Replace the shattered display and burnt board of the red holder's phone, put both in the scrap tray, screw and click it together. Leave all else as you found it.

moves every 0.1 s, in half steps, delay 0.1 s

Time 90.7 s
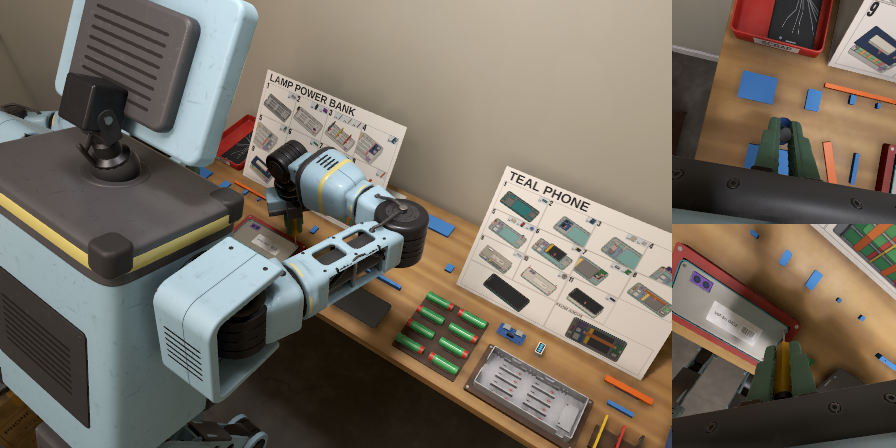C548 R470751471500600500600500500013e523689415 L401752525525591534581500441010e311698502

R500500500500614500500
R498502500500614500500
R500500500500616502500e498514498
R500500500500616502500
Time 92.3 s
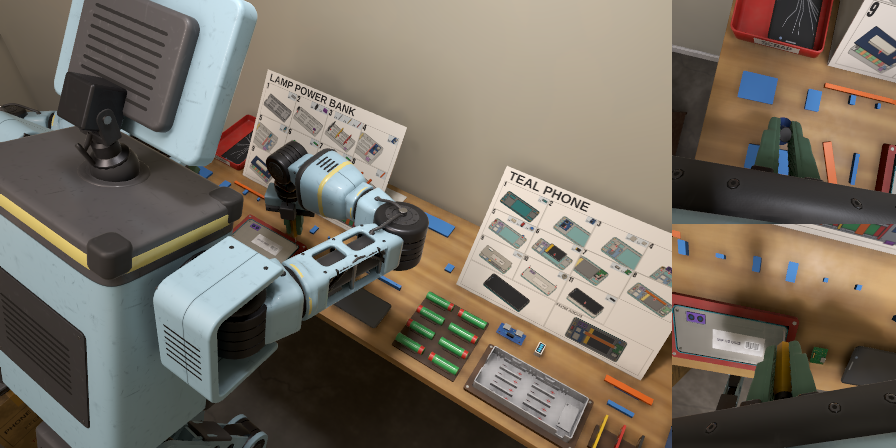C548 R470751471501600500600499492013e523689415 L401752525525591534581500441010e311698502

R500504500500384498500
R500504500500382498500
R500504500500382500500e502486502
R500504500500384500500
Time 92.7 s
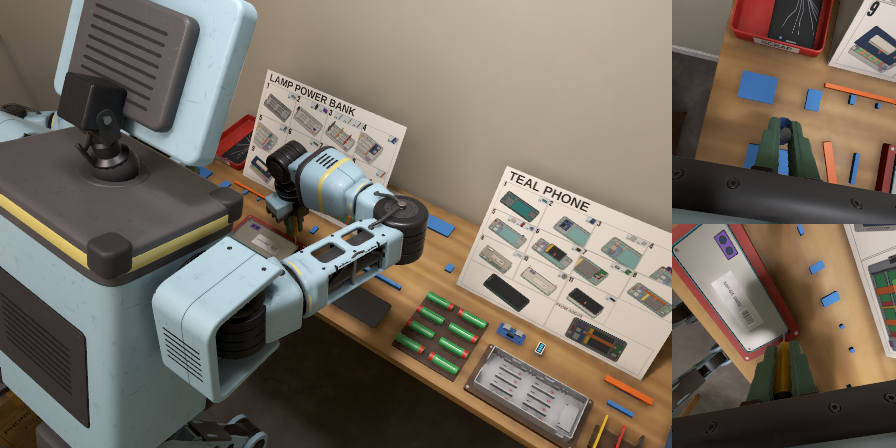C548 R470751471501600500563500578013e523685416 L401752525525591534581500441010e311698502

R500504500500384500500
R500504500502382498500e500486502
R500504500502384498500
R500504500500384498500
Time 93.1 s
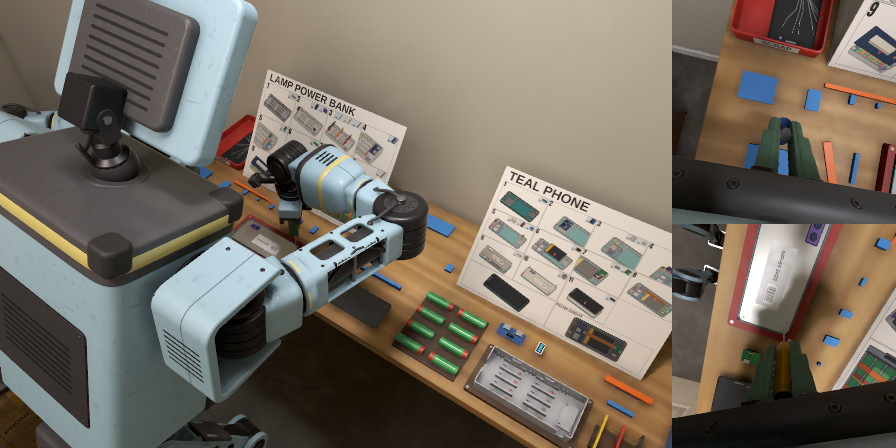C548 R470751471501600500483500598013e523682417 L401752525525590534581500442010e311698502

R500504500500384500500
R500504500500382500500e500488502
R500504500502384500500
R500504500502384500500
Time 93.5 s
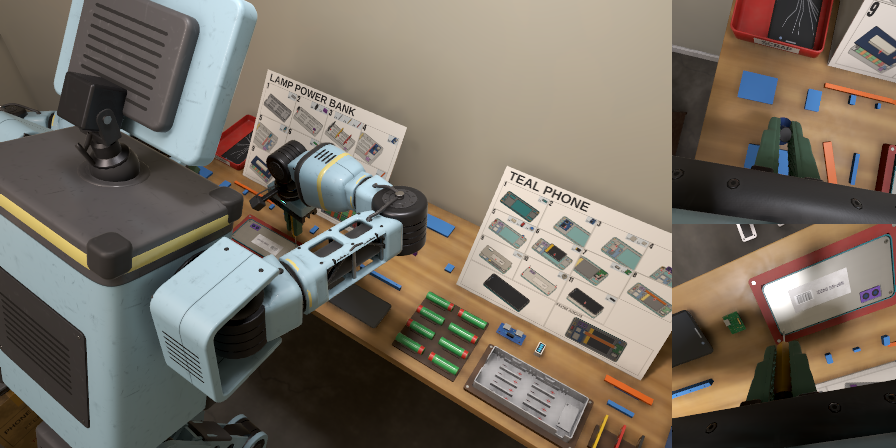C548 R470751471501600500414501551013e523680417 L401752525525590534581500441010e311698502

R500504500502392500500
R500504500500432500500e499492504
R500504500500474500500
hold
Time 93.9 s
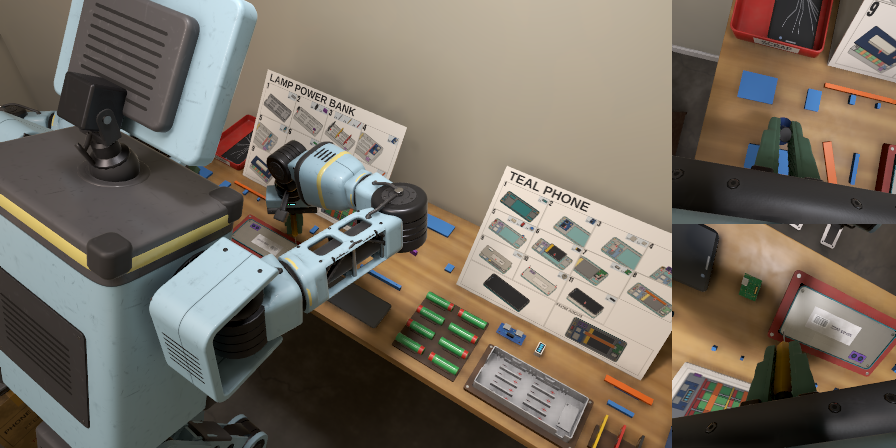C548 R470751471500600500400500493013e523679417 L401752525525591534581500441010e311698502

hold
R500500500
R500496500500508500500
R500494500500548500500
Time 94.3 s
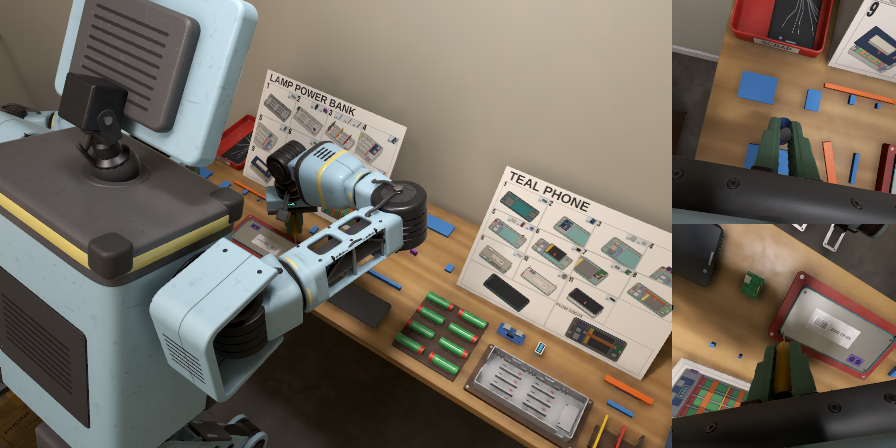C548 R470751471500600500400500491013e523679418 L401752525525591534581500441010e311698502

R500496500500592500500
R500500500500612502500e500506498
R502500500498614502500
R502500500498616500500
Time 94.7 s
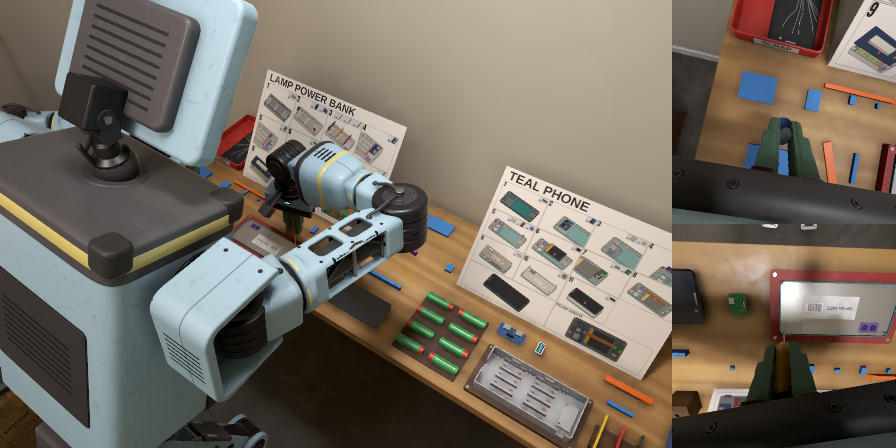C548 R470751471500600500411500545013e523680417 L401752525525590534581500441010e311698502

R500502498498616500500
R500500498500616500500e500506498
R500500500500614500500
R500500500500614502500
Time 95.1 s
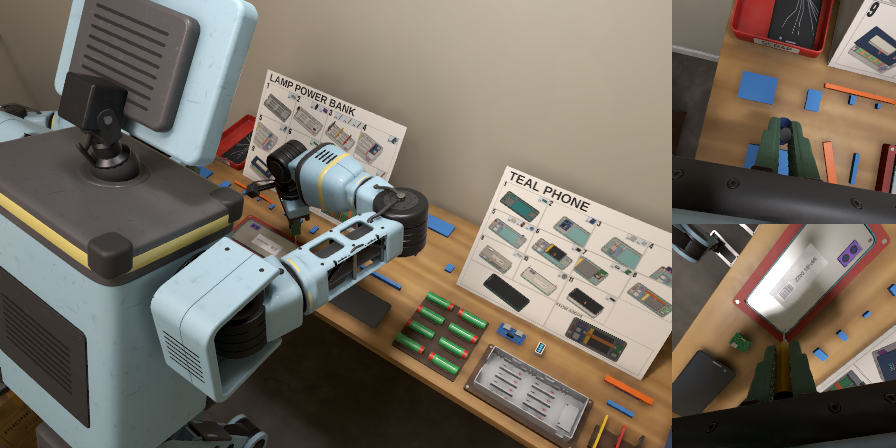C548 R471751471501600500476500597013e523682416 L401752525525591534581500441010e311698502

R498500498498616502500e500512498
R500498500498616502500
R500500500498614500500
R500502498498614500500e500510498
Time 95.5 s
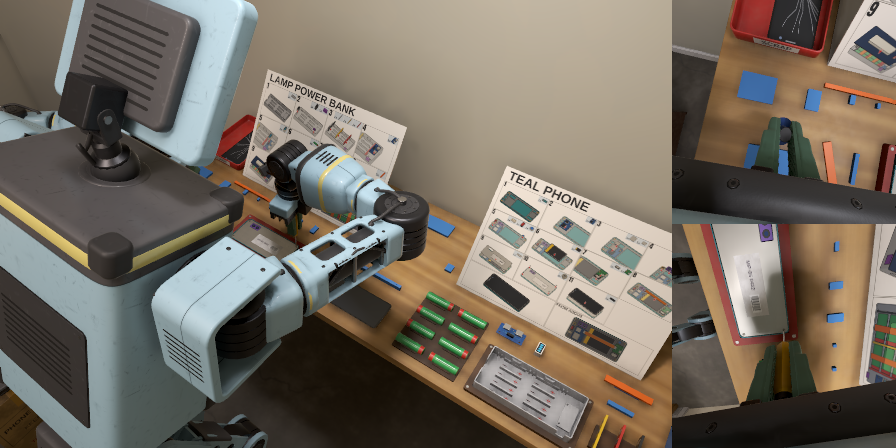C548 R471750471500600500566500575013e523685416 L401752525525591534581500441010e311698502

R498500500500616500500
R498500500500616500500
R500500500500614502500e499514496
R500500500500614502500
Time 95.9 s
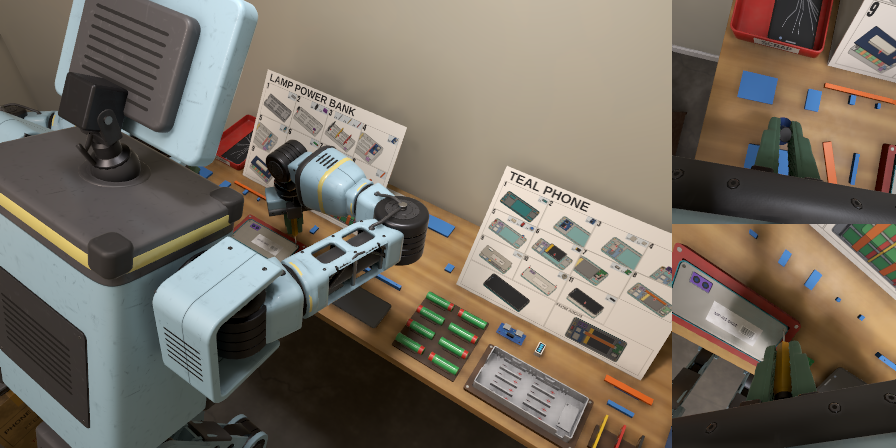C548 R470750471501600500599499510013e523687416 L401752525525591534581500441010e311698502

R500500502500616500500
R500502500498616500500e498514500
R500500500500616502500
R500498500500616502500
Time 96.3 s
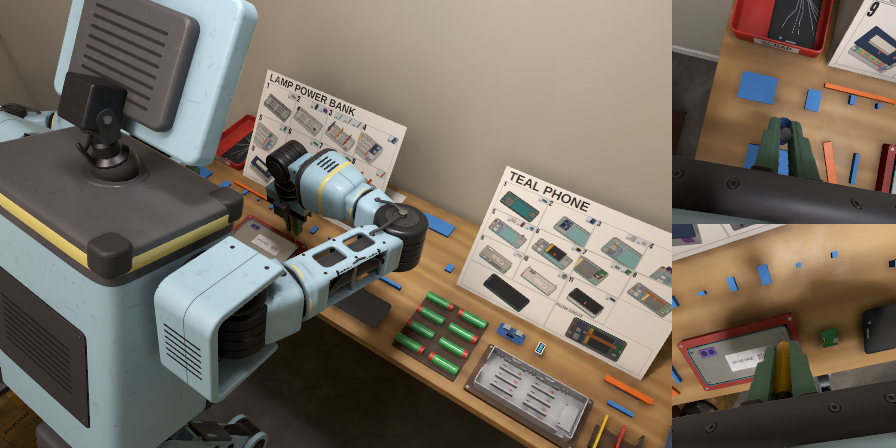C548 R470751471501600500566499425013e523691415 L401752525525591534581500441010e311698502

R500502500500608500500e496516498
R500504502500568500500
R500508500500516500500
R500506500500456500500
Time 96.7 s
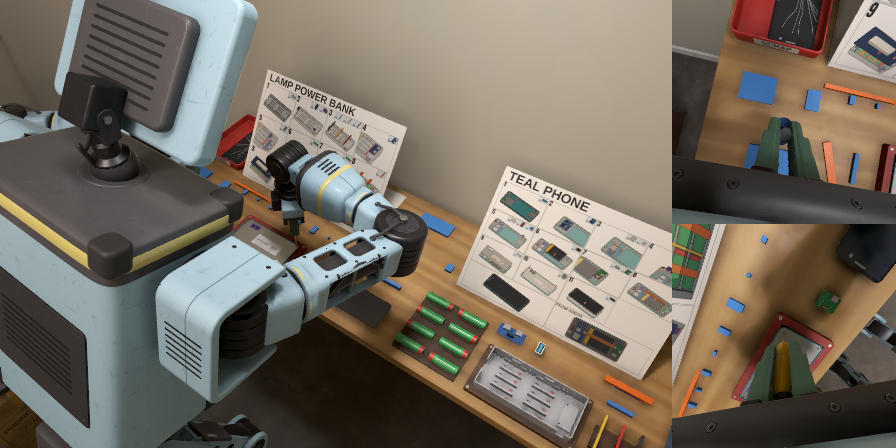C548 R470751471501600500510500401013e522694414 L401752525525590534581500442010e311698502

R500504498500410500500
R500504498500388498500e503480504
R500504498500382498500
R500504498500384498500
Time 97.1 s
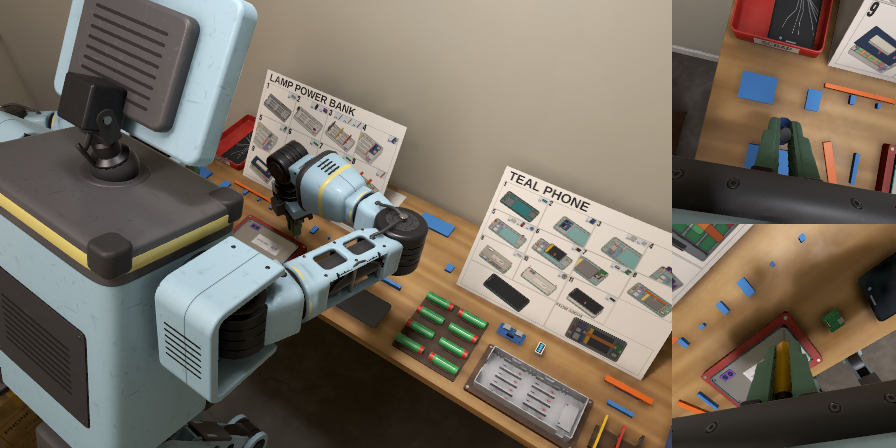C548 R470751471500600500559500419013e523691415 L401752525525591534581500441010e311698502

R500504500500384500500
R502504500500382500500e501482504
R502504500500382498500
R500504498500384498500
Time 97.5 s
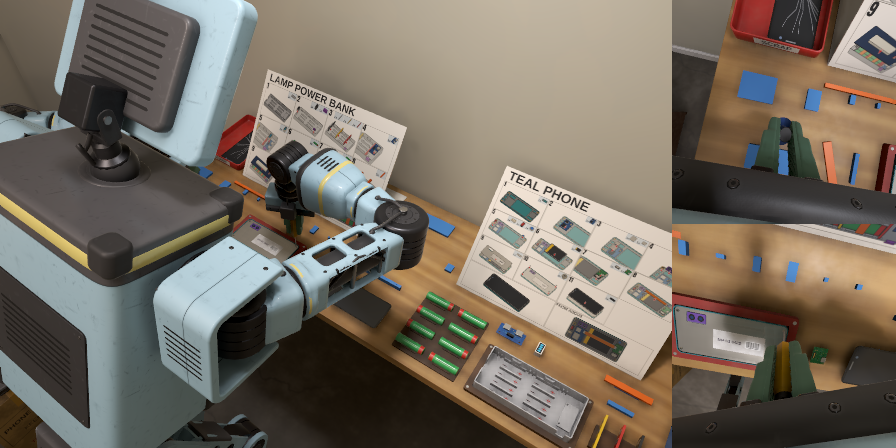C548 R470751471500600500600500503013e523687415 L401752525525591534581500441010e311698502

R500504498500384498500e499484504
R500504500500382500500
R502504500500382500500
R502504500500382498500
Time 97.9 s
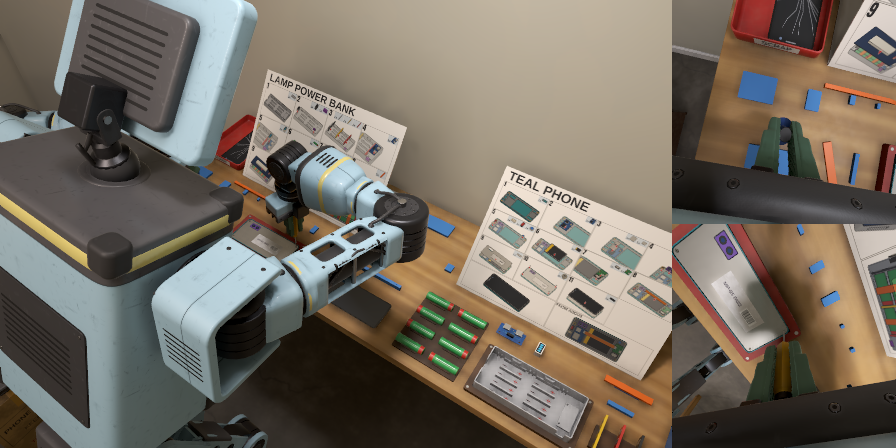C548 R470751471500600500563500577013e523685416 L401752525525590534581500441010e311698502

R500504500502382498500e499484504
R500504500502384498500
R500504500500384500500
R500504500500382500500
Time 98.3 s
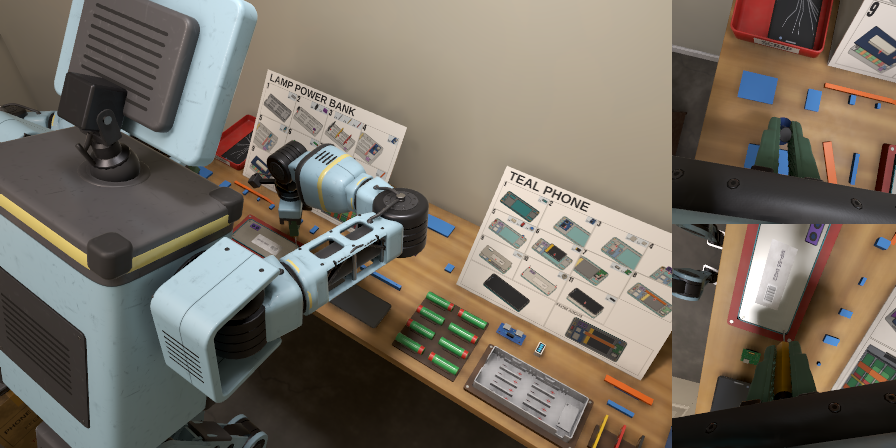C548 R471751471501600500483500599013e523682417 L401752525525590534581500441010e311698502

R500504500502382498500e499488504
R500504500502384498500
R500504500500382498500
R500504500500382500500e498490502
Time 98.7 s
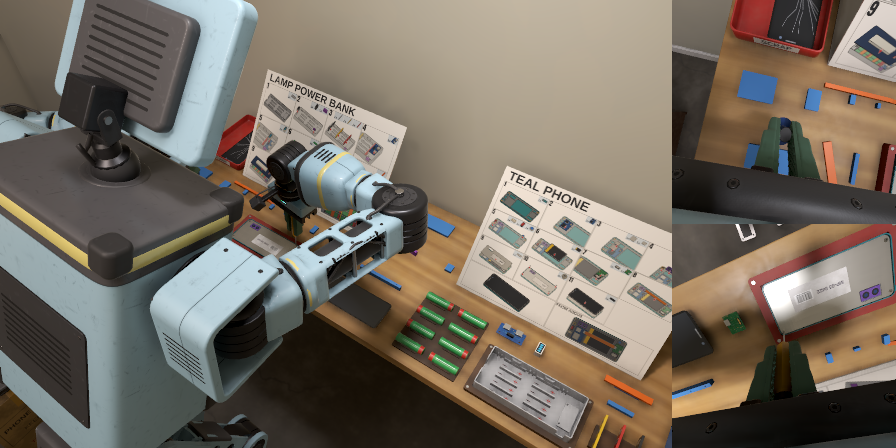C548 R471751471501600500421501561013e523680417 L401752525525591534581500441010e311698502

R500504500500392500500
R500504500502430500500
hold
R500504500500494500500
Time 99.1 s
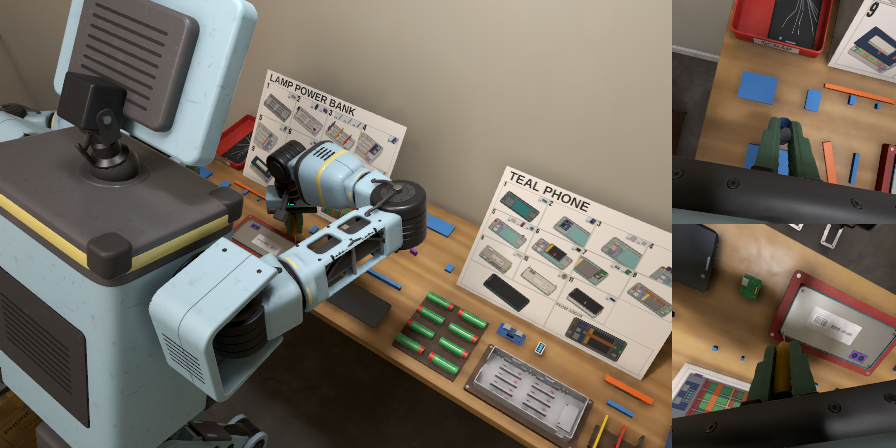C548 R471751471501600500400501492013e523679417 L401752525525590534581500441010e311698502

hold
hold
R498502502
R498500504
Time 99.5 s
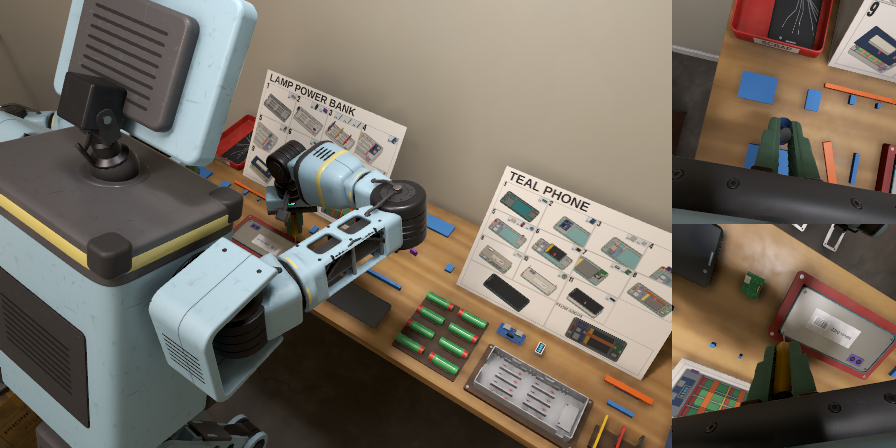C548 R470751471501600499400501491013e523679418 L401752525525591534581500441010e311698502

R496496503
R496494503
R496488503
R496484503502508502500
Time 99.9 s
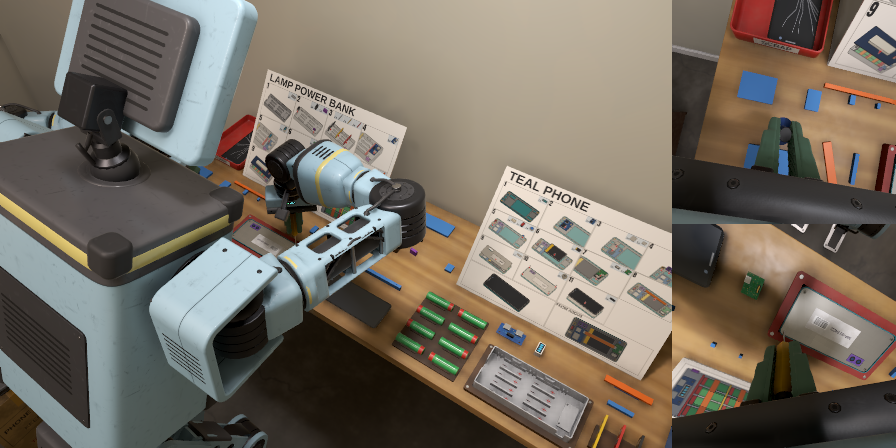C548 R470751472501600499400501491013e522678418 L401752525525591534581500441010e311698502

R496488503502548502500
R493494505500590502500e495500505
R489498507498610500500
R485498510498614500500
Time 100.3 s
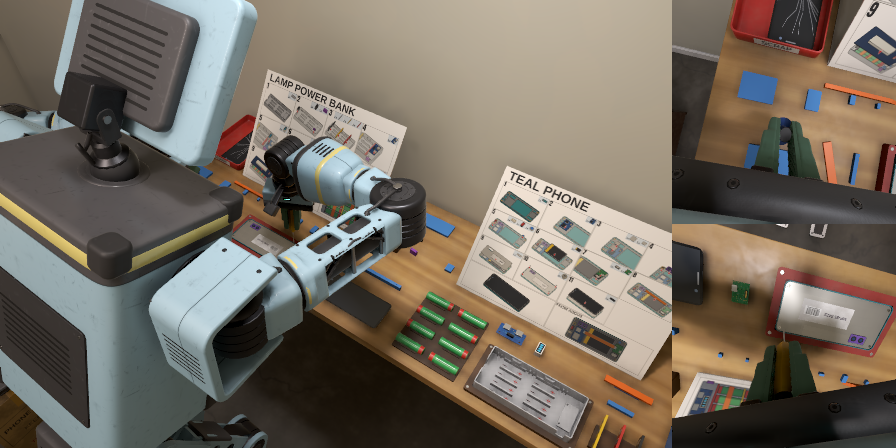C548 R469748473500600500403500526013e522678418 L401752525525590534581500441010e311698502

R480498514498614500500e484506516
R476498517500616500500e481504520
R471498521500616500500e477506523
R467500522498616502500e475510525
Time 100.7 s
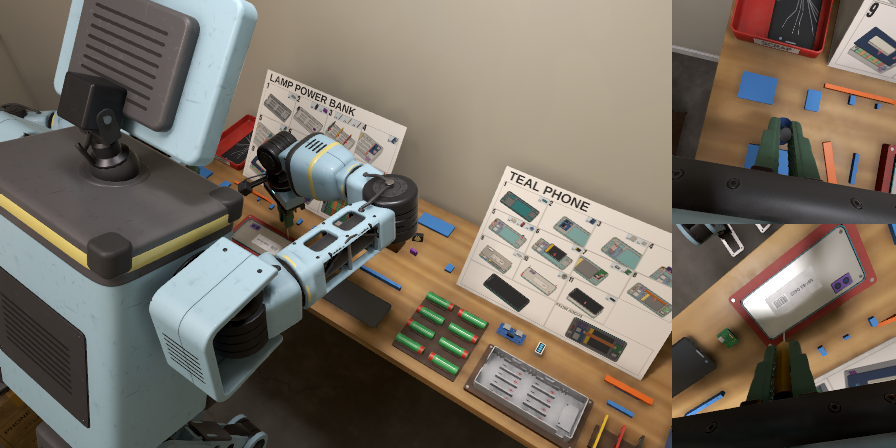C548 R464748476501600500465500594013e518680423 L401752525525591534581500442010e311698502

R465498524498616502500e470510527
R463500524500616502500e468512526
R463498525500616500500e466510526
R463500525500616500500e464510526
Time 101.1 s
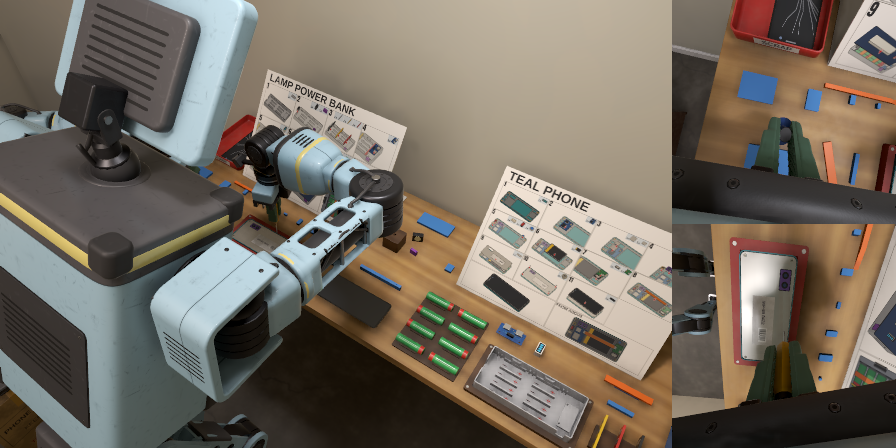C548 R457748481500600500548500588013e511682429 L401752525525590534581500442010e311698502

R463500525500616500500e463510525
R463500525500616502500e463510524
R464502526500614502500e463512522
R467502524498614502500e463512522
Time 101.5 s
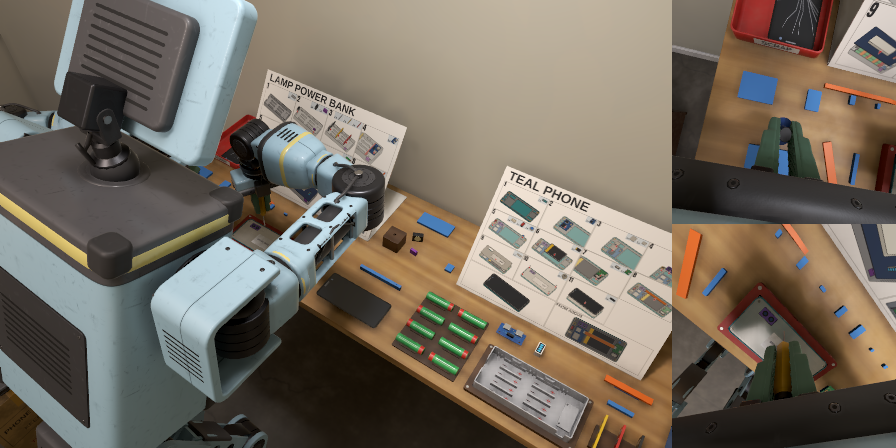C548 R448748487501600500598499521013e503684434 L401752525525590534581500442010e311698502

R467502520498616502500e465512518
R471500519500616500500e470512516
R478500517500616500500e474510513
R482504514500616500500e479512509
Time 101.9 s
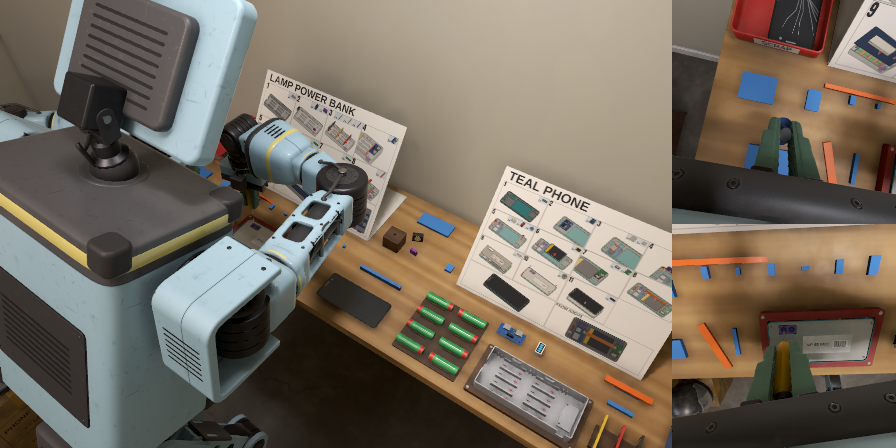C548 R442748491501600500580499440013e496687437 L401752525525591534581500441010e311698502

R487502510500614500500e483510506
R491504507500606502500e490512503
R496500503500568502500
R498500500500526500500
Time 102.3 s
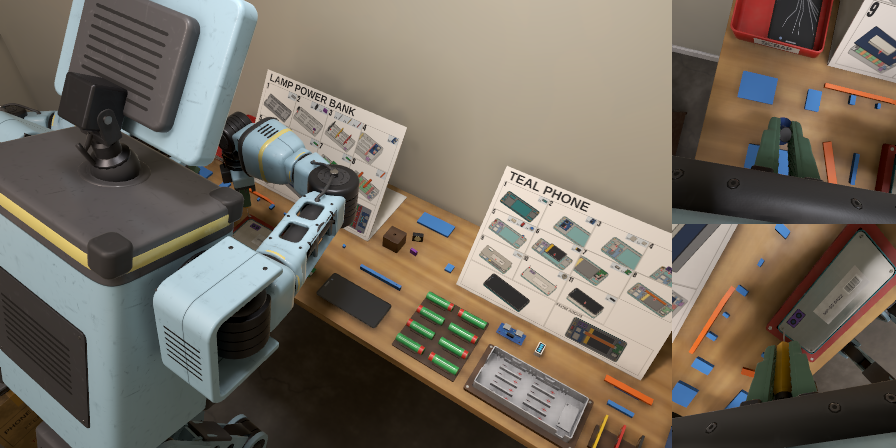C548 R439749493500600500513500401013e494689438 L401752525525590534581500441010e311698502

hold
hold
R502508502
R504516502
